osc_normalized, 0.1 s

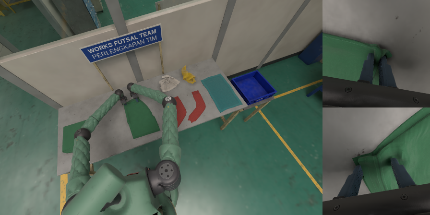R 957 -167 825, -8 0 -100, -100 1 8, 56. L 948 -32 821, 1 0 -100, 100 -1 1, 11. Base. Camera 45 -273 2160, 46 -8 -88, -33 -94 -9

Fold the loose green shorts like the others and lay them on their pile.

[0.004, 0.002, 0.004, 0.000, 0.000, 0.000, -0.02, 0.000, 0.000, 0.000, 0.000, 0.000, 0.000, 0.88, 0.000, 0.000, 0.000]
